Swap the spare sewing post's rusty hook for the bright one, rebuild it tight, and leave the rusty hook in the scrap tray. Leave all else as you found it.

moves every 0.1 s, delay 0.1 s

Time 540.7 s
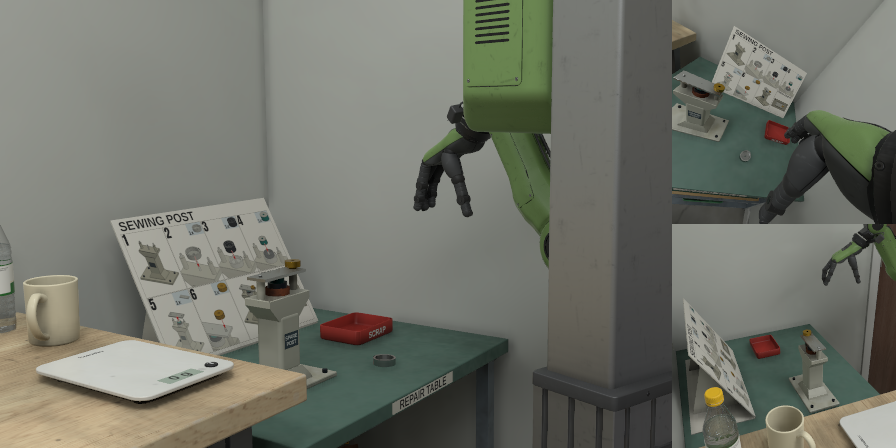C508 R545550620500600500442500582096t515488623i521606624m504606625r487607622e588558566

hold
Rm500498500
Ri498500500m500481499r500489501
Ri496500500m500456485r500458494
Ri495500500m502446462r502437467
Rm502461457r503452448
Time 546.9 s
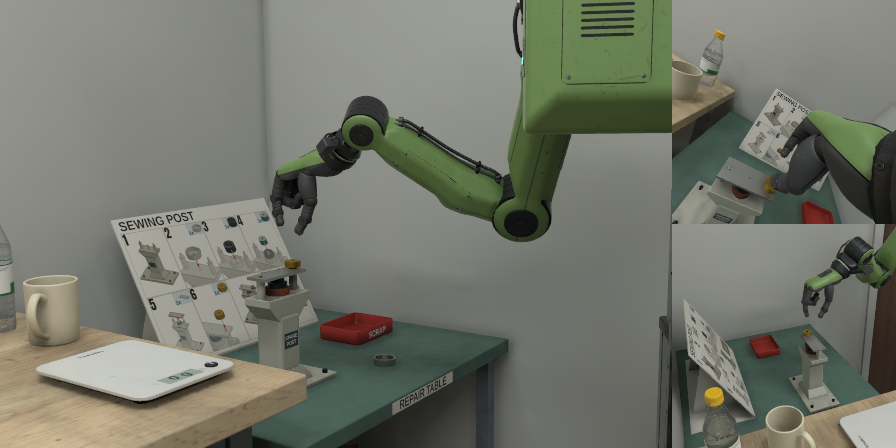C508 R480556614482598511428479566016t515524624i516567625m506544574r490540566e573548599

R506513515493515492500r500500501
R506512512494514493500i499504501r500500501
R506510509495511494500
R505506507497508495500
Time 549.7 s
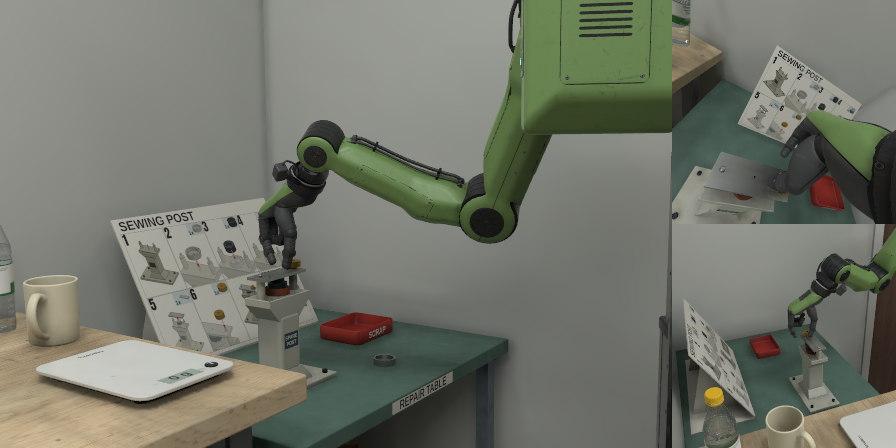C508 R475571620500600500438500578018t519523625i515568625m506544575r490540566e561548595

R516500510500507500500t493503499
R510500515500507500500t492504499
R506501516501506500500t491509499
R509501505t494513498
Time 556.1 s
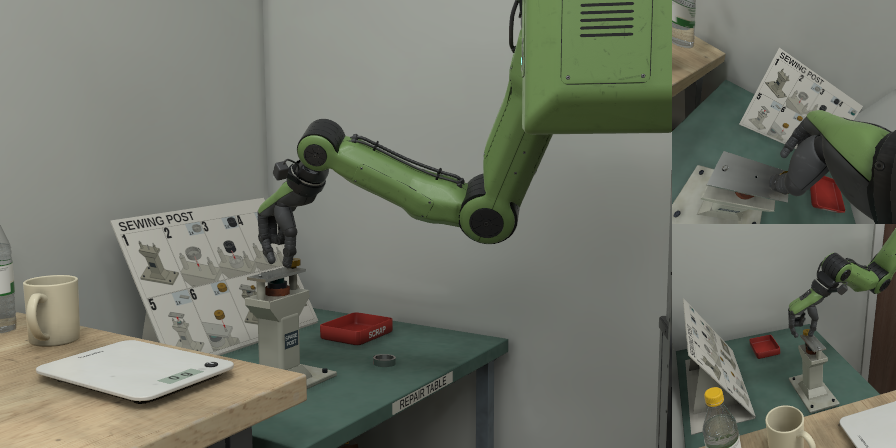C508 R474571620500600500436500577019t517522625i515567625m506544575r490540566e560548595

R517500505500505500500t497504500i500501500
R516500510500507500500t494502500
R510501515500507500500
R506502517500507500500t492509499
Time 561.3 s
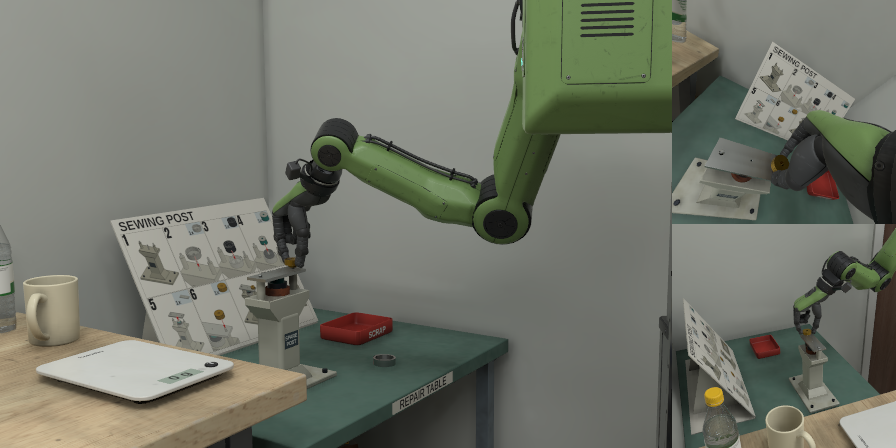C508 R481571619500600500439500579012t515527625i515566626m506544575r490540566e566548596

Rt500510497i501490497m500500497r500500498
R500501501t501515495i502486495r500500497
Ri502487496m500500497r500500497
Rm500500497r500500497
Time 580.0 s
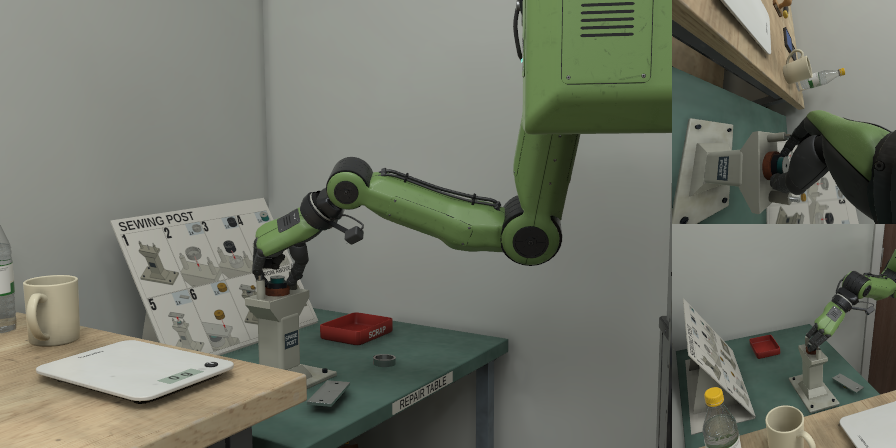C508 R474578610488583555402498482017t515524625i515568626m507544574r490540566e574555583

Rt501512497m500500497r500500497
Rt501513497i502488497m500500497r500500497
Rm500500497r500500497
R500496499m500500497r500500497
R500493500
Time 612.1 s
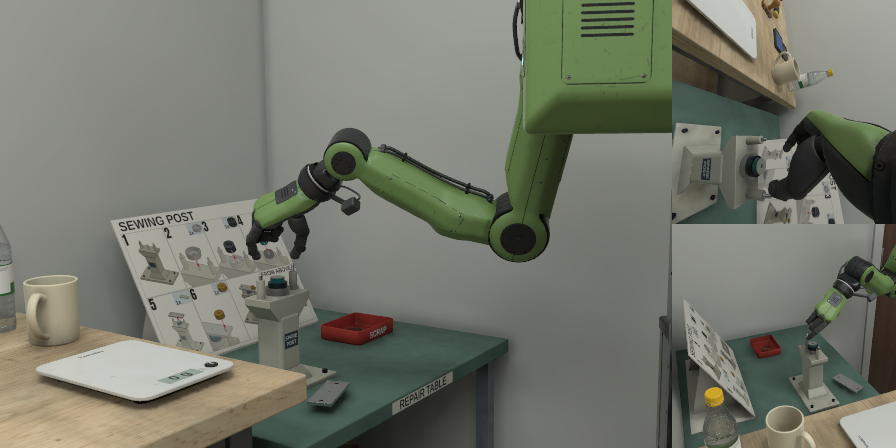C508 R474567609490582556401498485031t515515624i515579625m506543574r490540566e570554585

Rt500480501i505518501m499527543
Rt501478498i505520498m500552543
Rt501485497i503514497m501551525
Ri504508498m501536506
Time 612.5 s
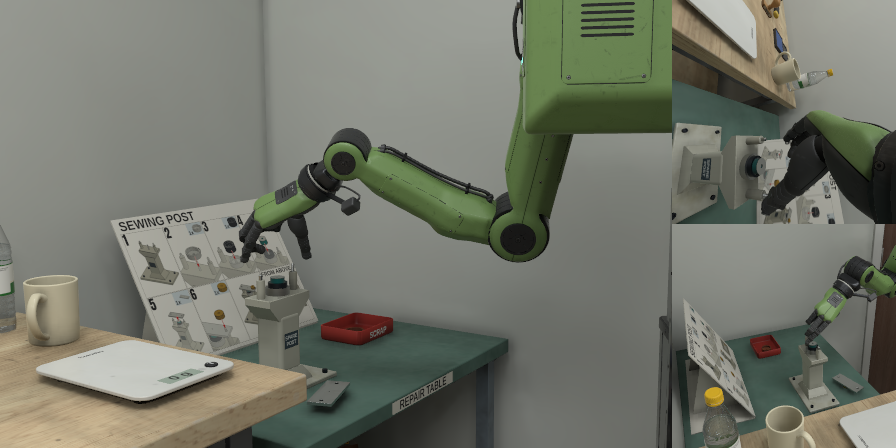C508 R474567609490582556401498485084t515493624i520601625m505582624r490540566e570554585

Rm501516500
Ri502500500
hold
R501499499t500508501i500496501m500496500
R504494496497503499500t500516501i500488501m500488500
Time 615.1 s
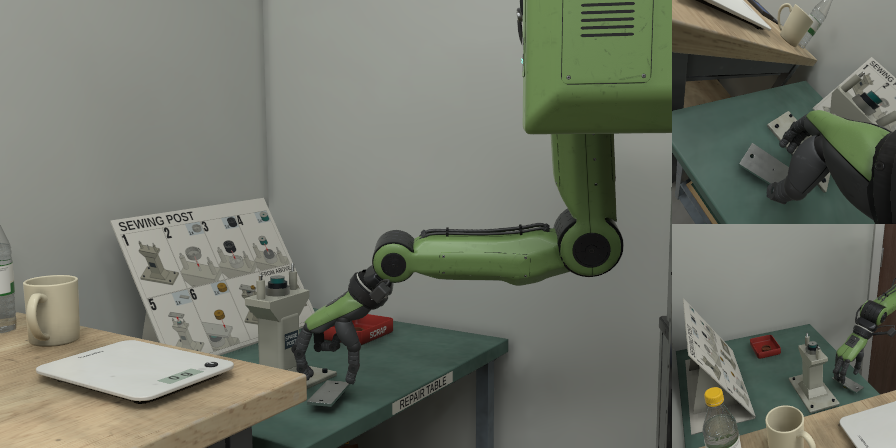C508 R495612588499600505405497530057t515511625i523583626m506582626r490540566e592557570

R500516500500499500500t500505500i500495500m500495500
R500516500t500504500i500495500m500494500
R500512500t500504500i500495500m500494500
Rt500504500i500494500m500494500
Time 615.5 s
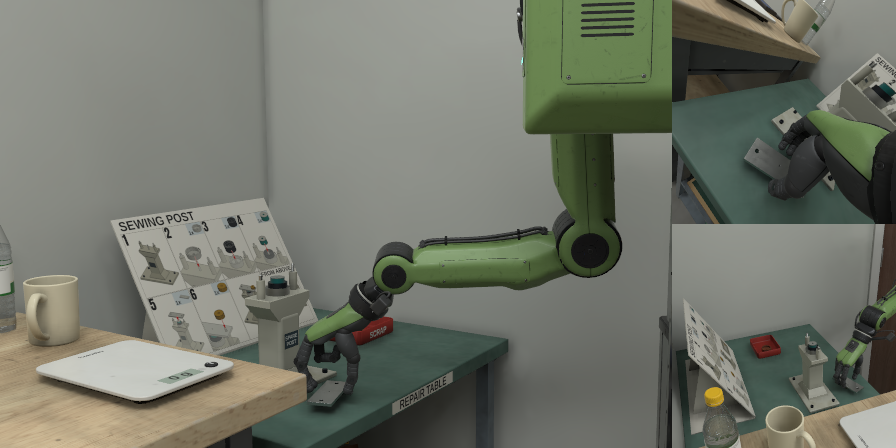C508 R496617588499600505404498529045t515516625i523577626m506576626r490540566e591557569

Rt500504500i500494500m500499500
R500500500t500505500i500494500
Rt500503499i500498499m500497499
Rt500507499i500497499m500495499r500500498
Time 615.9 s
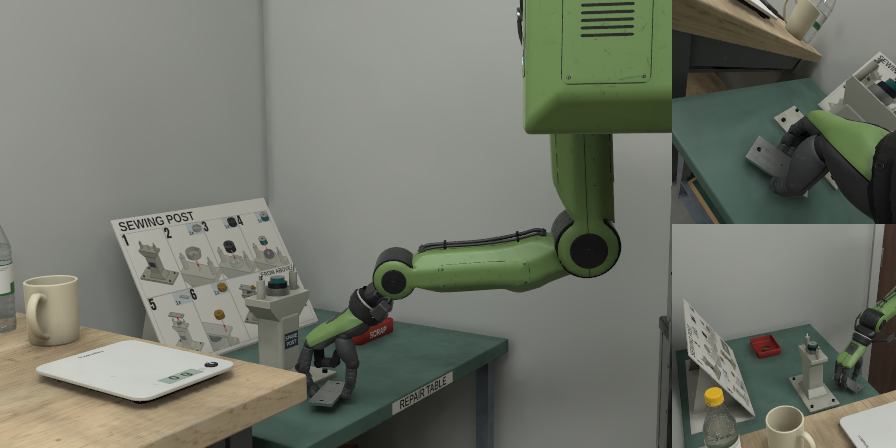C508 R495619588499600505404497529038t515519625i524571626m506573626r490540566e591557569

Rt501511498i499495499m500494499r500500497
Rr500500497
Rt501511498i499494499m500494498r500500497
Rr500500497
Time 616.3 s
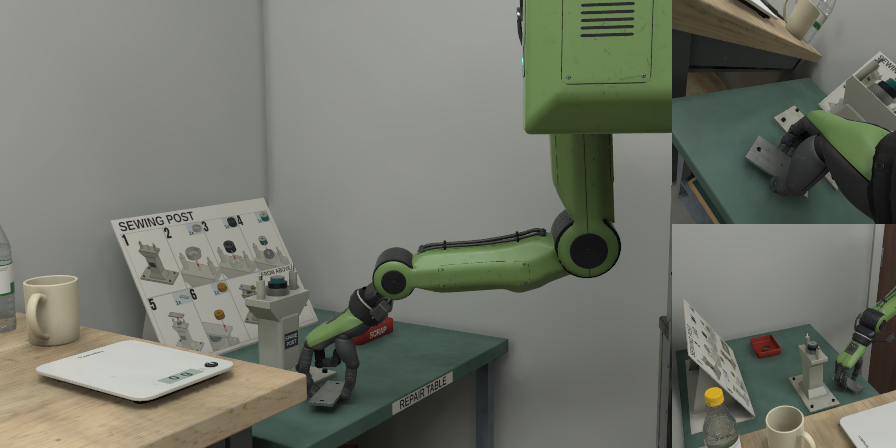C508 R495619588499600505404497529036t515520624i523571626m506571626r490540564e591557569

Rr500500497
hold
R500496500i500494499r500501497
R500491500
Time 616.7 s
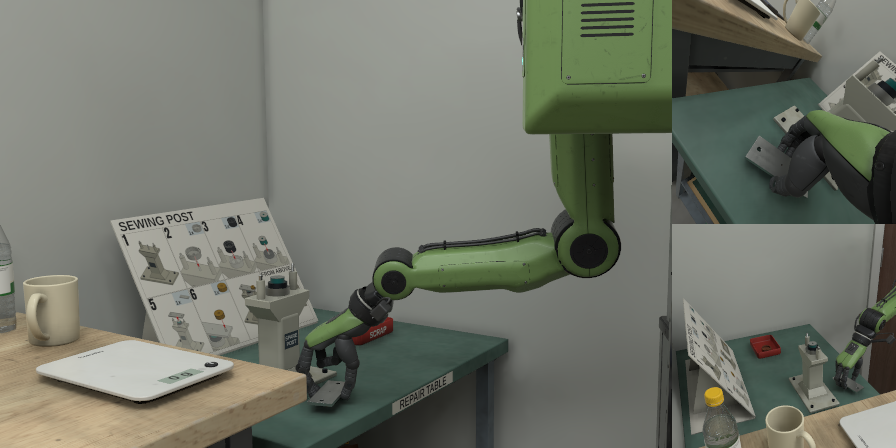C508 R495619588499600505404497529036t515520624i523571626m506571625r490540560e591557569

R500484500
R499476501500501500500r500501498
R498466502500503500500
R496459503500504500500
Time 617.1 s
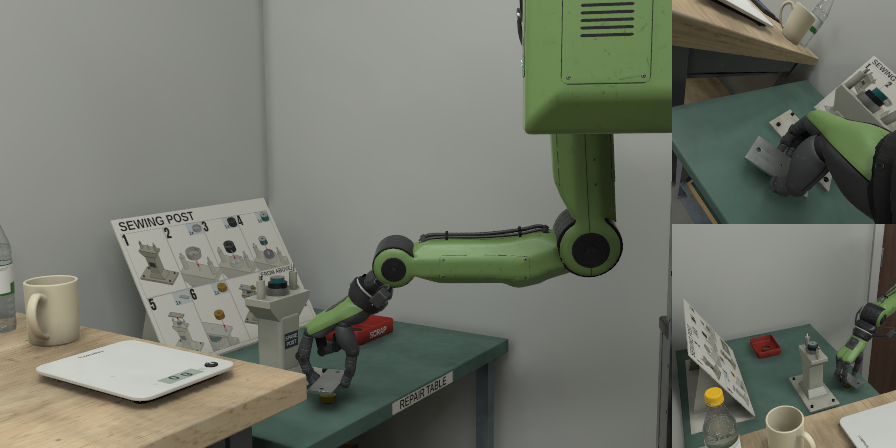C508 R495614588499600505405497530036t515520624i524571626m506571625r490541558e592557570

R495454504500504500500
R495451505500505500500
R494449505500506500500
R493450507500507500500
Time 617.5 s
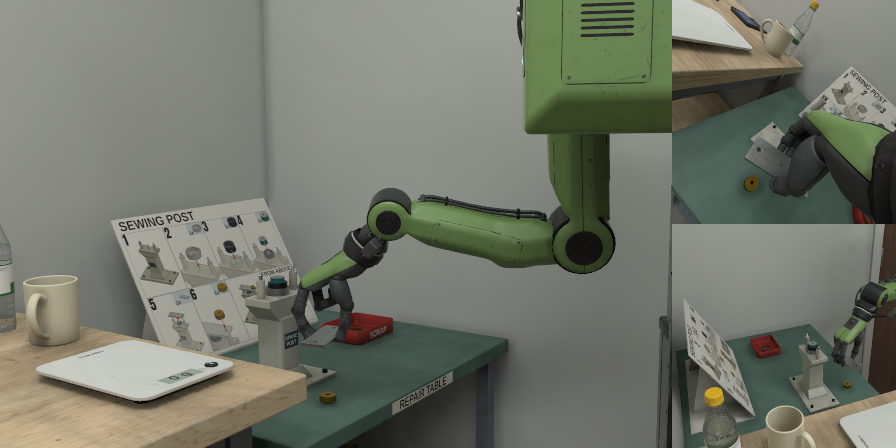C508 R494593590499600505407497536036t515520624i524570626m506571625r490542556e590556575

R489452511500508500500
R485455515500509500500
R478464522500510499500
R472474528500511499500
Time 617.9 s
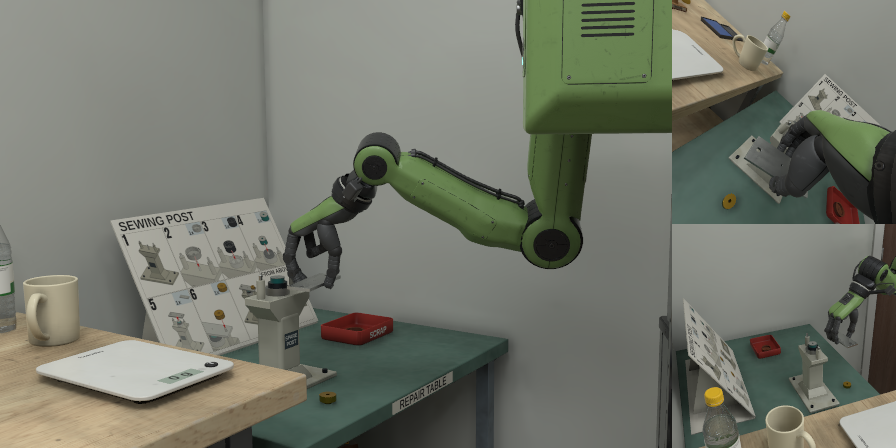C508 R489572595499600505412497547036t515520624i524570626m506571625r490542556e579555582

R471485530500510500500
R473493528500508500500
R481503521
R489511513
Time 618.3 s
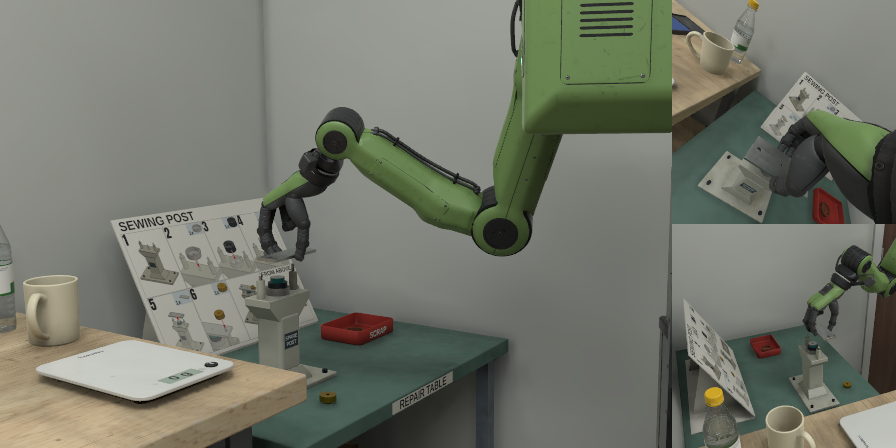C508 R477565607501600505420498559036t515520624i524570626m506571625r490542556e563551589

R496512505
R500508501
R501504500
hold
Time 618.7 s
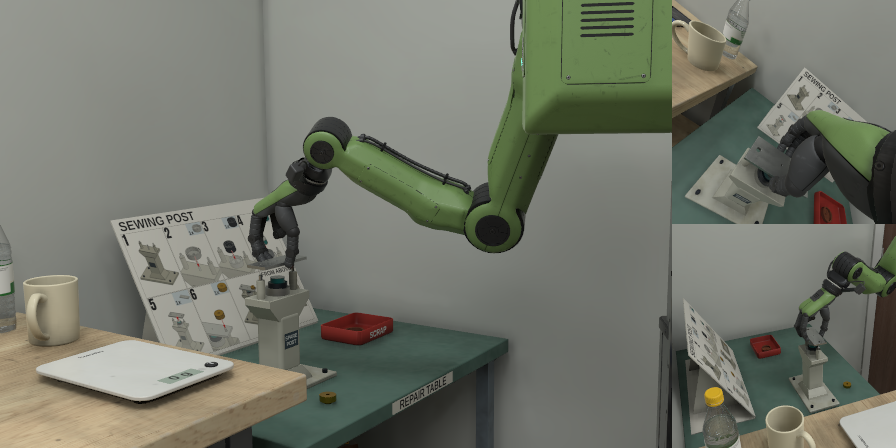C508 R474570610501600505420498560036t515520624i524570626m506571625r490542556e562551589

hold
hold
R499500500
R498501501
R499502501
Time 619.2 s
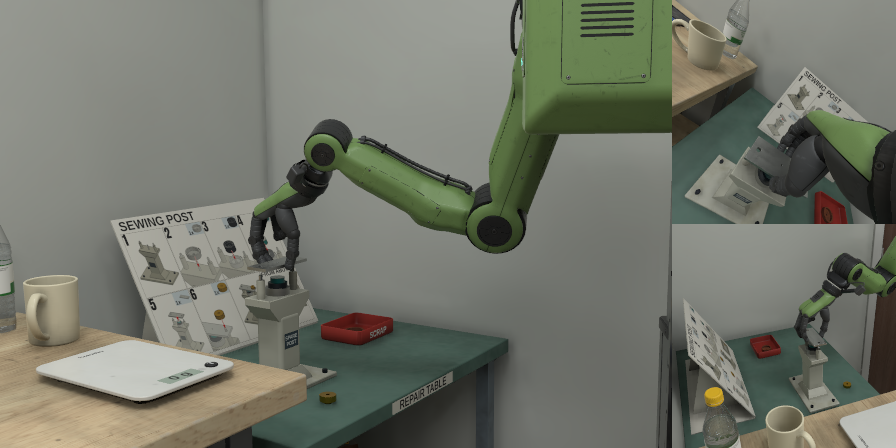C508 R474570611501600505420497560036t515520624i524570626m506571625r490542556e562551589

hold
R500501500
R500501499t502511498r499501500
R500503499
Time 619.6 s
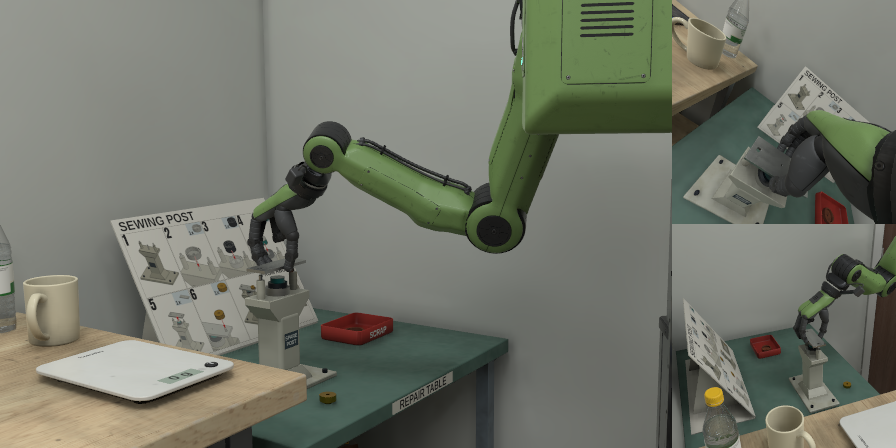C508 R474571611501600505420497560036t515520624i524570626m506571625r490542556e562551589

R500503499
R500502500
hold
hold
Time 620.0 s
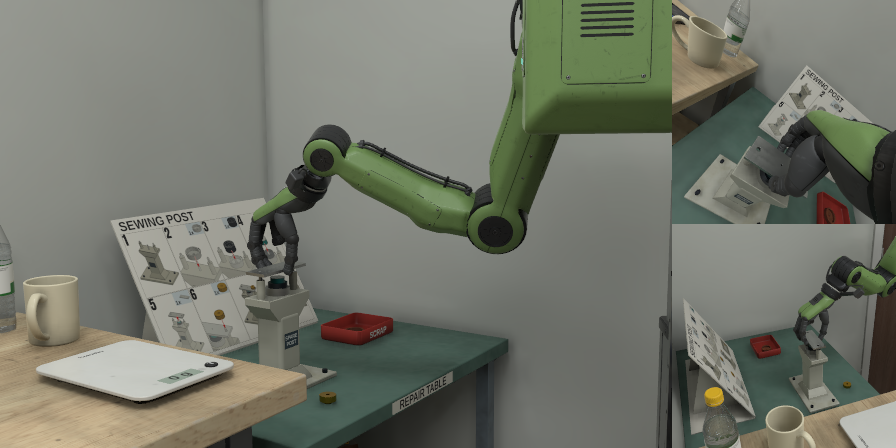C508 R474572611501600505420498560036t516520624i524571626m506570625r489543556e562551589

hold
R501499499
R501500499
R501502499500499500500
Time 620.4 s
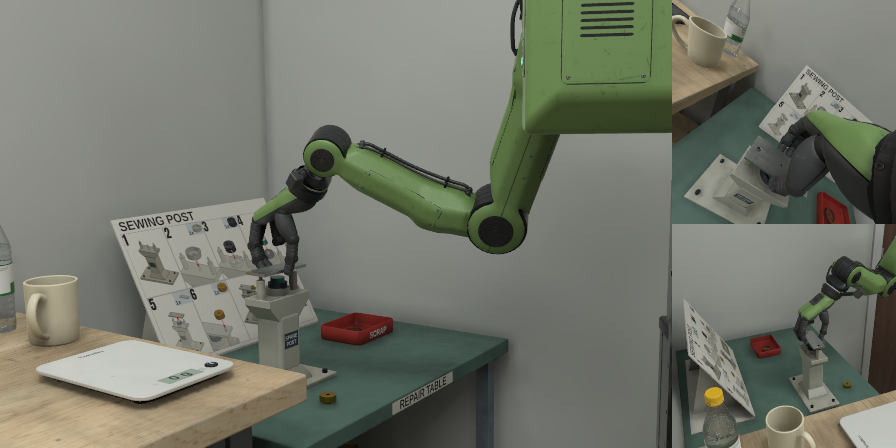C508 R474572611501600505420498560036t516520624i524571626m506571625r489543556e562551589

R501504499
R500505499
R500505500500499500500
hold
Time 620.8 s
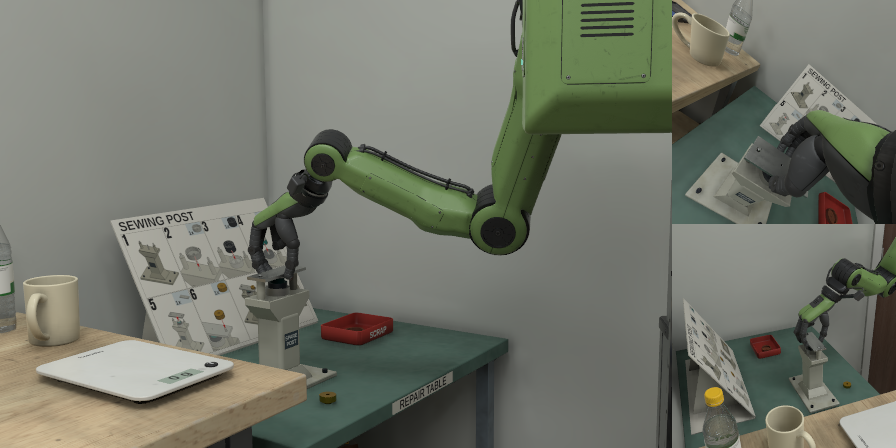C508 R474574611501600505419498559036t516520624i524571626m506571625r489543556e563551589

hold
Rt500508499i499495499m500496499
R500499500t500503500i500498500m500499500
R500497500t500499500i500501500m500501500
R501494500500501500500t500498500i500502500m500502500
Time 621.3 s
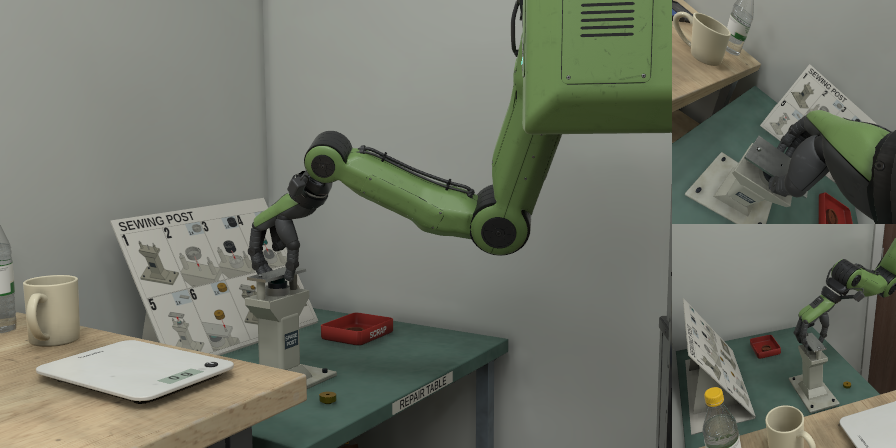C508 R474574611501600505419497559037t516519625i524571626m507571626r489543556e563551588

R500489500t500497500i500503500m500503500
R500484500500502501500t500496500i500504500m500504500
R500480500500502500500t500493500i500510500m500509500r500498504
R500480499500502500500r500499505
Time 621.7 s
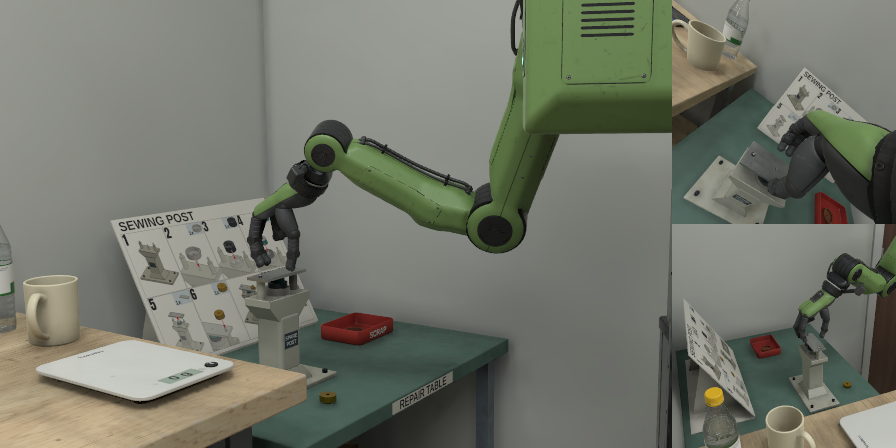C508 R474569611500600505420497560045t516515625i524576626m507576626r489543556e562551589

R500487499t499497500r501499505
R500496500i500501500r501499505
Rr500499505
hold
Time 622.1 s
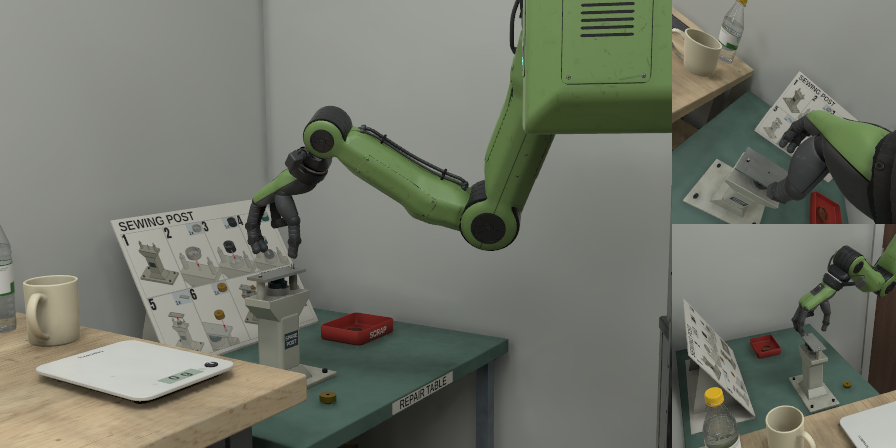C508 R474565610500600506421497561057t515511625i524583626m507582626r490541563e560550590

hold
Rt500498500i499503500m499495498
Rt500491501i496511501m498478488
Rt500483500i494518499m499466470
Rt500481498i493518497m500472461
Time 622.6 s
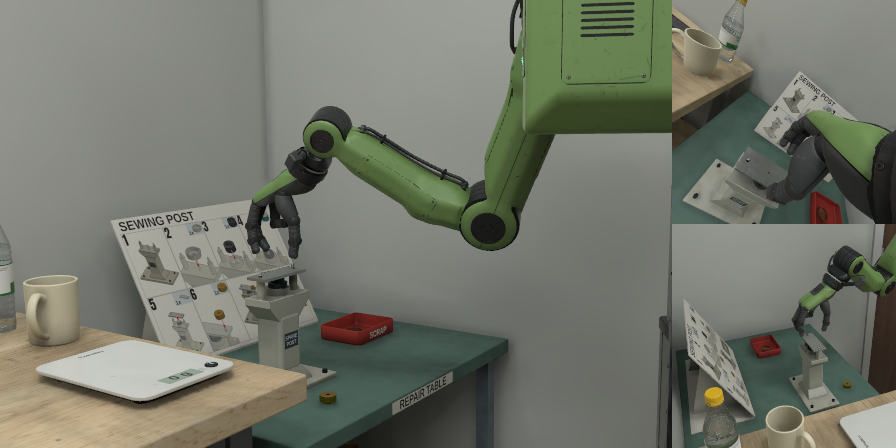C508 R474565611500600506421497561058t515508625i522588627m505572621r490541566e560550590

Rt500487497m502486465
Rt500493498m501495484
Rm501498493
Rm500500496
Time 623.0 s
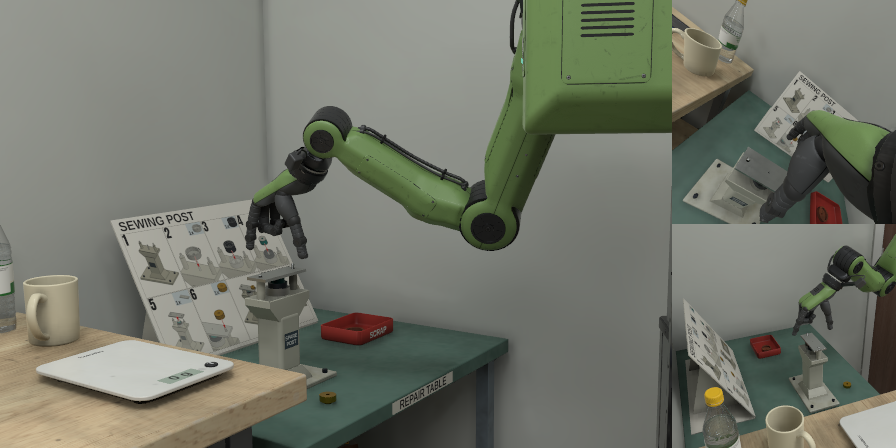C508 R474565611500600506421497561071t515489623i516605624m506544578r490541566e560550590

hold
hold
R505492495t500505501i499496501
R511487489499500500500t500516502i499484502
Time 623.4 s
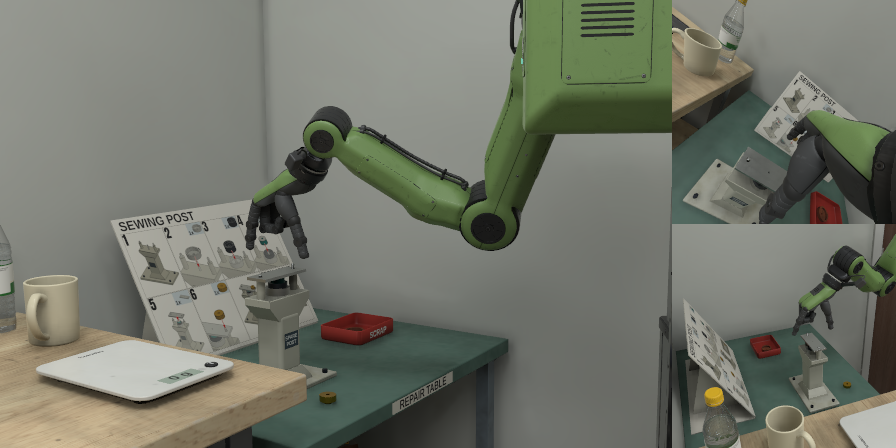C508 R474565611500600506421497561072t515487623i515605624m506544574r490541566e560550590

R520495479499497500500t500517501i500483501
R528507471499494500500t500513500i500487500
R530519469499491500500t500511500i500488500
R528529471499490500500t500504500i500497500
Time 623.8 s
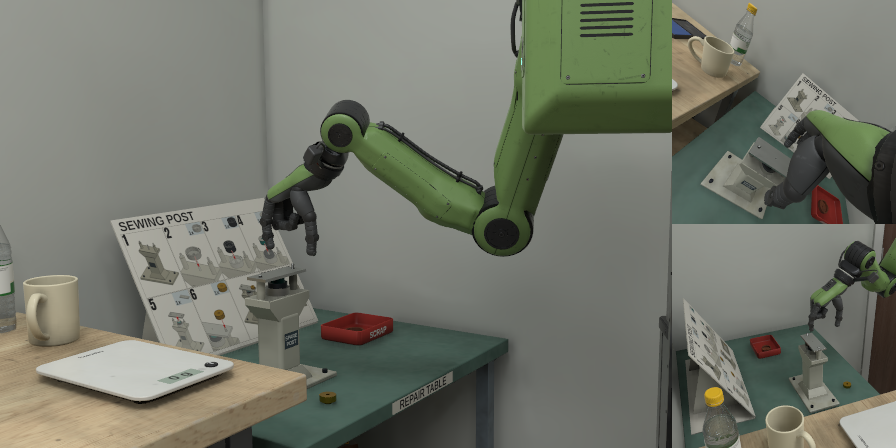C508 R482563602500600504419497558046t515505624i515587625m506544574r490541566e567552587

R522540477498491499500t501508500i501494500m500500499r500500499
R515547483498492499500t500503500i500497500m500500501r501500500
R509552489498494500500t500503500i500495500m500500501
R506554493498495500500t500503500i500496500
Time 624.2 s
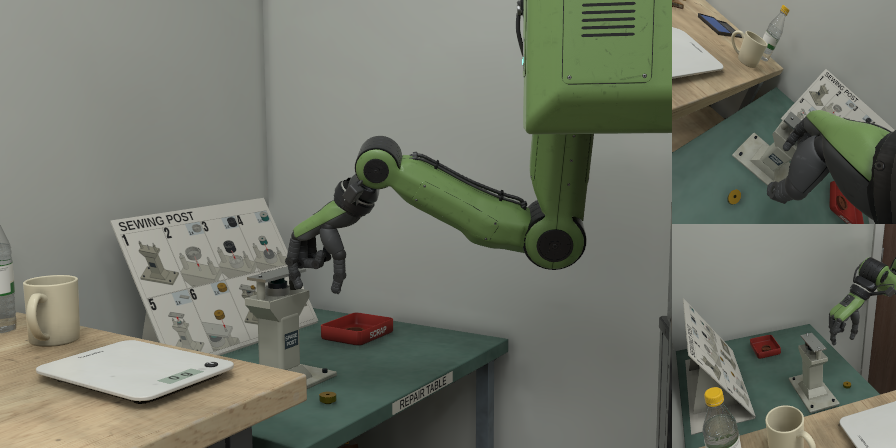C508 R492579592500600503411499546034t515513624i515580625m506544574r490541565e583556579

R505553494499496500500t500504500
R505551494499496500500t500501500i500498500m500500499
R504544496499497500500t500505499i500493499m500500498r499500499
R503537497499498500500t500502500i500498500m500500499r499500500
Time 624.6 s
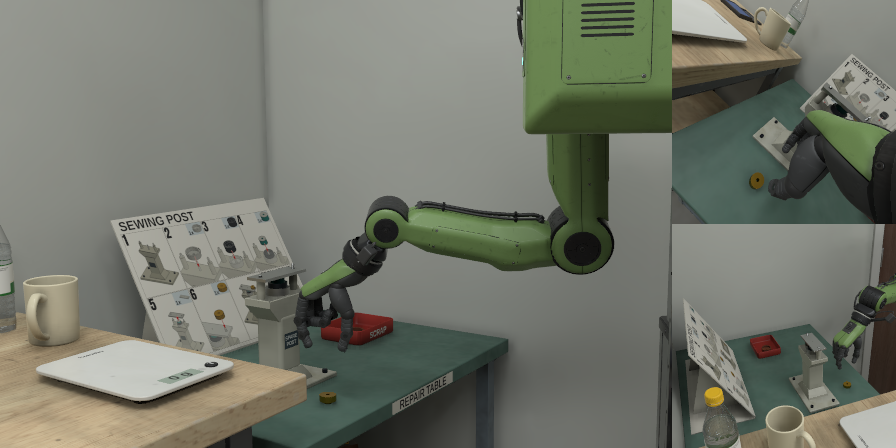C508 R494602589500600500408500540029t515516624i515576625m506544575r491541566e590557573

R501524499500498501500i500502500m500500501
R500511500t500499501m500500501
R500503500500500500500t500499500
hold
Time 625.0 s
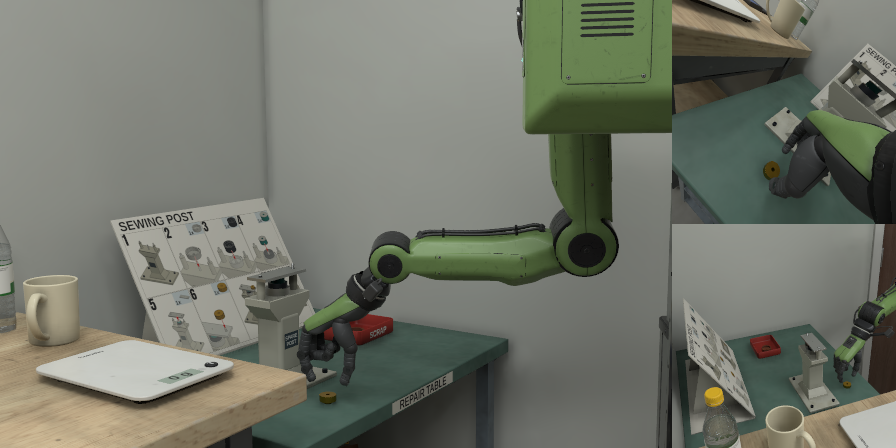C508 R495613589500600500407500538027t515518624i515575625m506544574r490541566e591557571

hold
hold
R499509499t500504500i500497500
R499517499500499500500t500505500i500496500
R500517499t500505500i500496500
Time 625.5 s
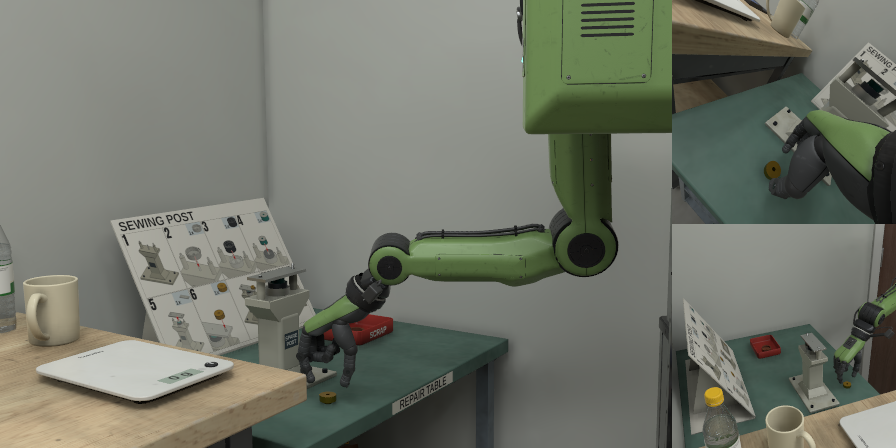C508 R495615589500600500407500538026t515518624i515575625m506544574r490541566e590557571

R500512500500499500500t500504500i500496500
R500506500t500504500i500496500
Rt500504500i500496500
Rt500504500i500496500
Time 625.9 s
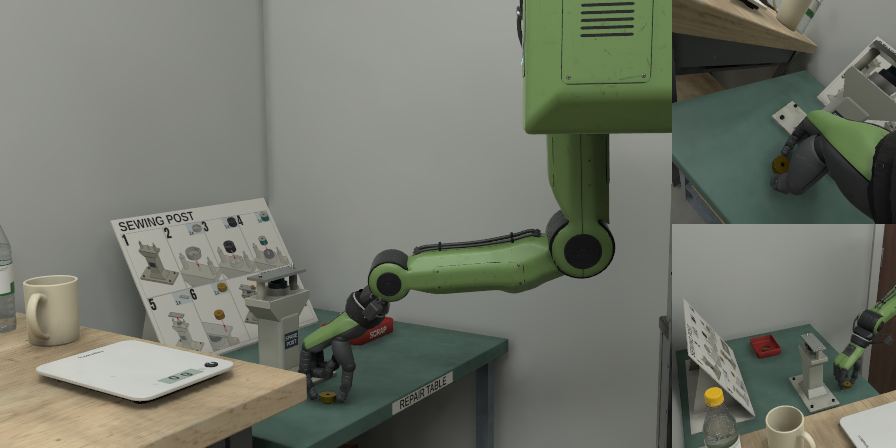C508 R495620588500600500407500537018t515524624i515570625m506544574r490541566e589557570

Rt500504500i500496500
Rt500504500i500496500
Rt500499500i500498500
Rt500504499i500496499
Rt501509498i501492498m500500497r500500498
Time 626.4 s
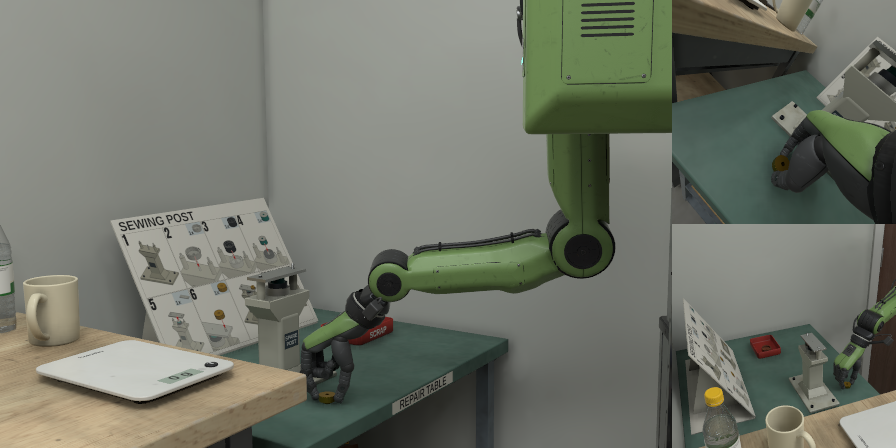C508 R495620588500600500407500537013t515527625i515566626m506544574r490541566e589557570

Rt501514496i501488496r500500497
Rm500500497
Ri502488497m500500497r500500497
R500496500m500500497r500500497
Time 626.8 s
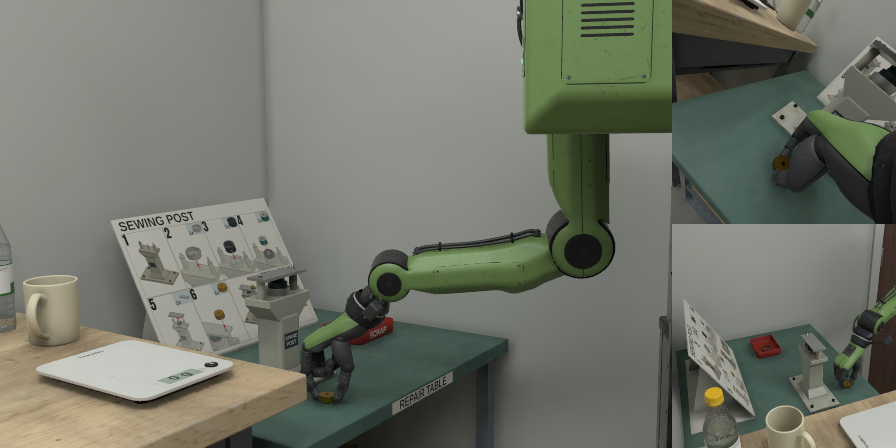C508 R495620588500600500407500537010t516529624i515565625m506544571r490541563e589557570

R500491500m500500497
R500484501500501500500m500500497r500501497
R501476503500502500500
R502467507500504500500m500500497r500501497
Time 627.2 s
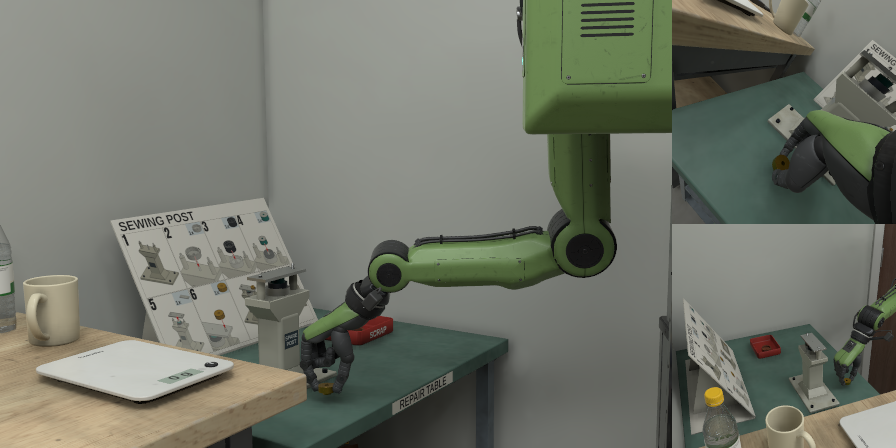C508 R495615589500600500407500538010t515530624i516566625m506544567r490541559e590557570

R502460511500507500500
R502454515500509500500
R502452516500511500500m500501498r500501499
R502451517500512500500
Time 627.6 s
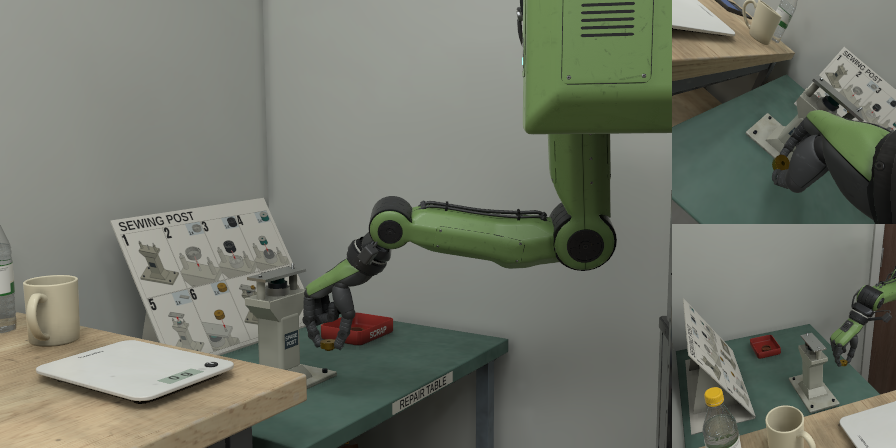C508 R496597594500600500412500548010t515530624i516566625m507544564r490542557e592556577

R501452518500514500500
R497454520500515499500
R492456522500516499500
R483462525500516500500
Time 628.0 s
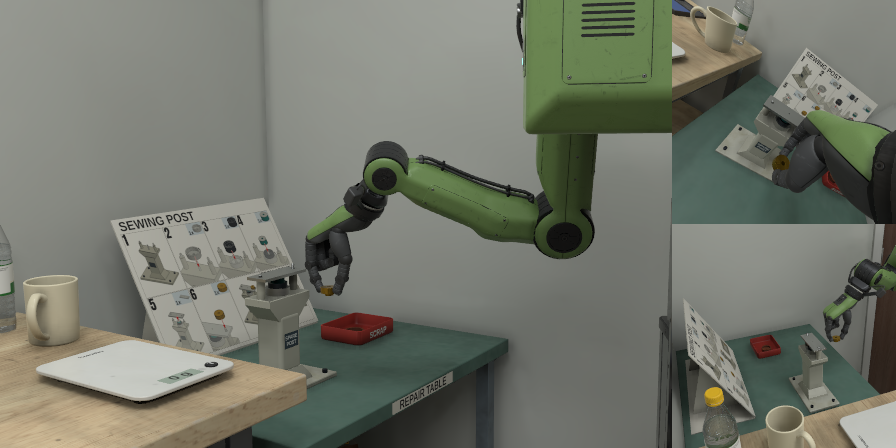C508 R496577602500600500424500565011t515530624i516566625m507545563r490543556e587553587

R476468529500515500500
R472476529500512499500
R473484527500508499500
R480497520
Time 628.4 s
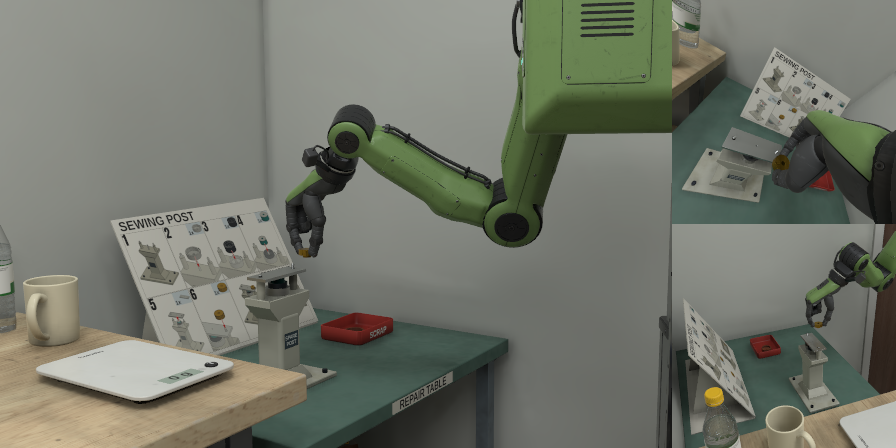C508 R485565614500600499439500579011t515530624i516566625m507545563r490543556e570549595

R488508513
R495511506
R499508502500499501500
hold
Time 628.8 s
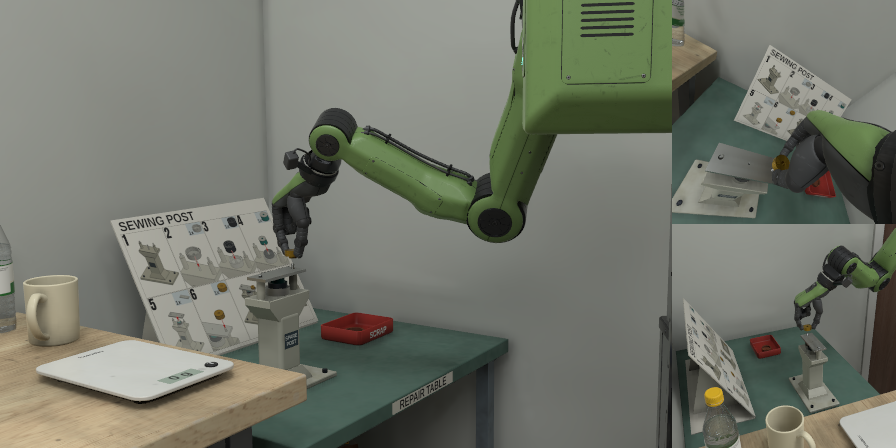C508 R481567619500600500440501580011t515530624i516566625m507545563r490543556e564548596

hold
hold
R500501500
R500502500
R500502500500499500500
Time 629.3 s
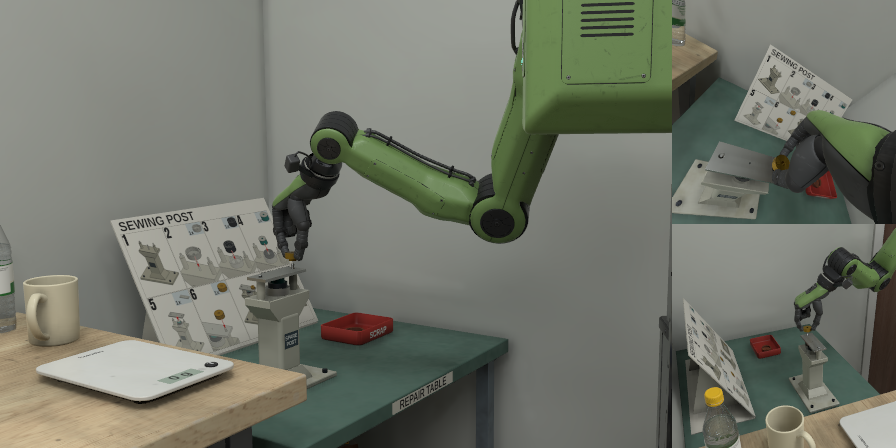C508 R481568619500600500440500580011t515530624i516566625m507545563r490543556e565548596

R500503500
R500504500
R500504499500499500500
hold
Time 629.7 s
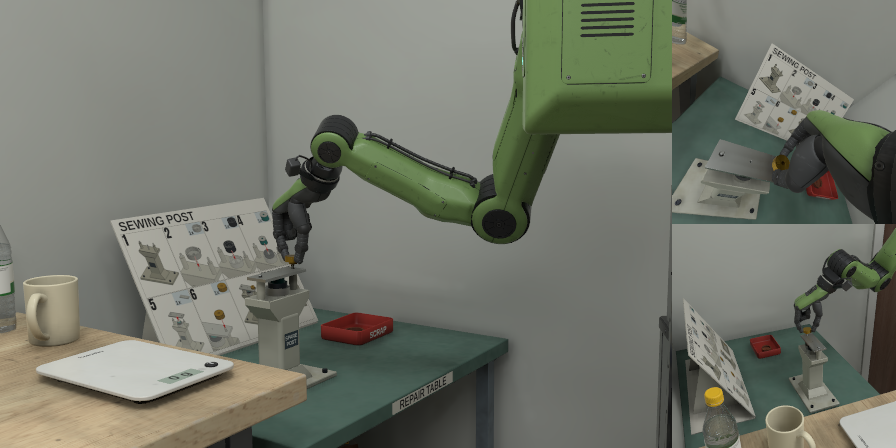C508 R481570619500600500439500579011t515530624i516566625m507545563r490543556e565548596

hold
hold
R500500500t500505499i500493498
R500501500t500499500i500499500
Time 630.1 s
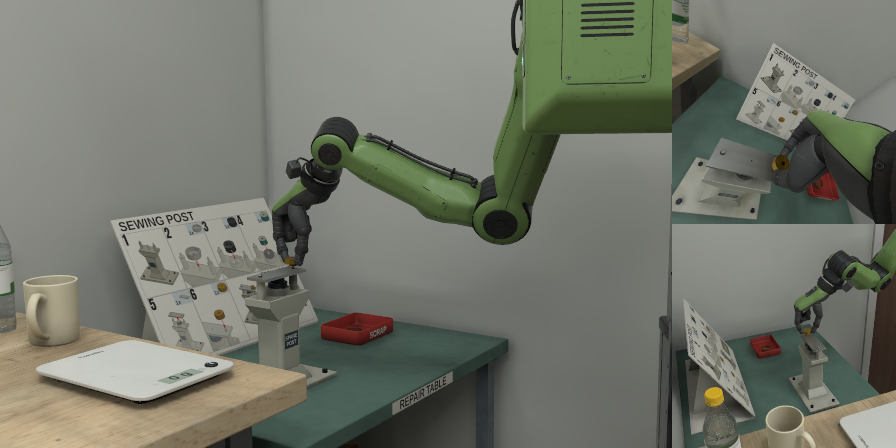C508 R481570619500600500439500579011t515530624i516566625m507545563r490543556e565548596

Rt500499500i500502500
Rt500499500
hold
R500499500
hold
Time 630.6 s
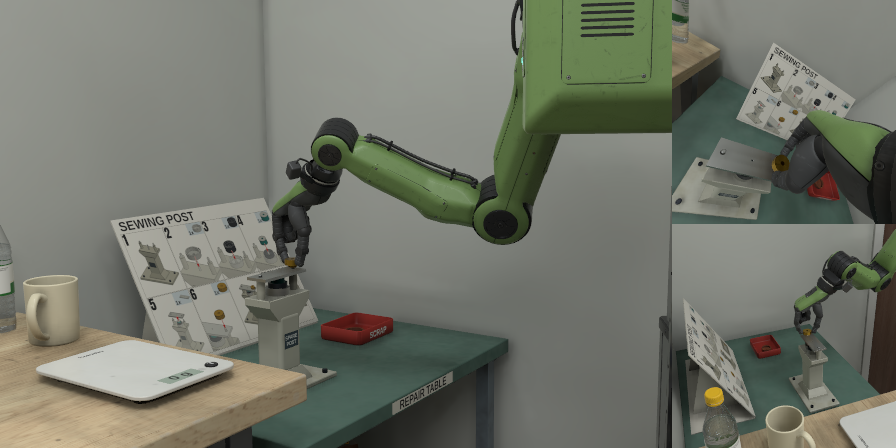C508 R481570619500600500439500579014t515528624i515568625m507545563r490543556e566548596

hold
hold
R508500506500505500500
R514500513500510500500
R503500517500508500500
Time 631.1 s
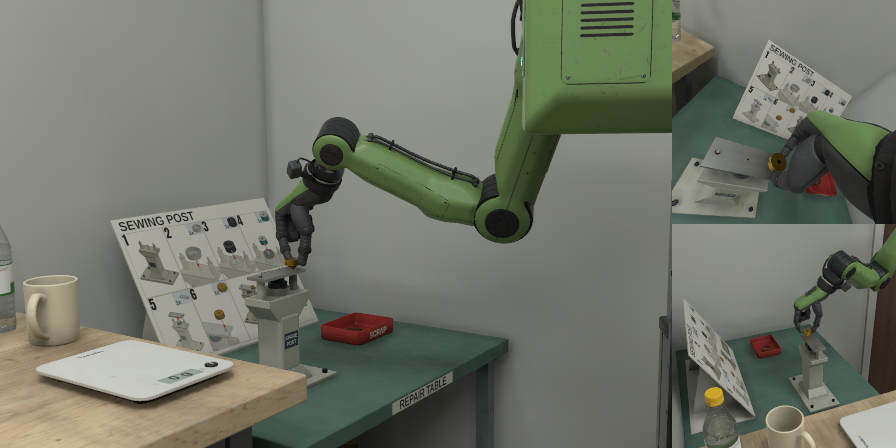C508 R483570621500600500443500582014t515527624i515568625m507545563r490543556e566548597

R489500515t500499500m500499505r500498504
R488500503500498500500t500498500m500498507r500497506
R493499491500495500500m500500506r500499505
R493499487500493501500t505503500m500500502r500500503
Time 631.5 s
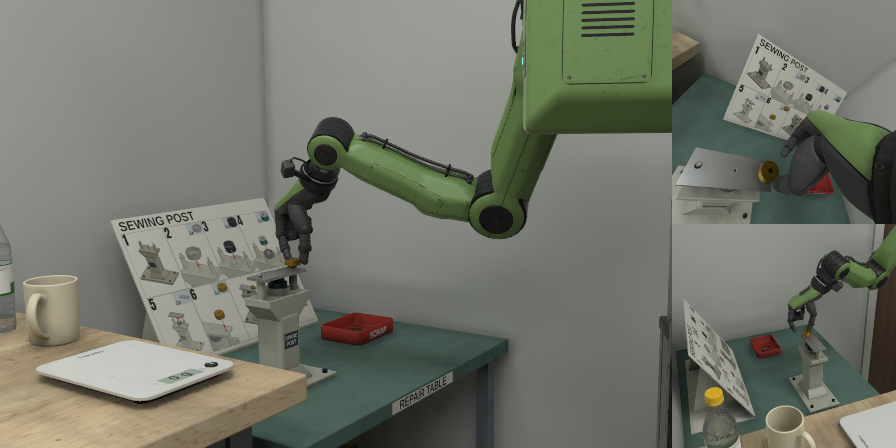C508 R481570624500600500445500583017t510523624i515568625m507543568r490540561e564547599

R488499488500493501500t508503500m500500502
R483500494500494500500t510505500
R482500498500495500500t511508499
R492500492500495501500t508512499
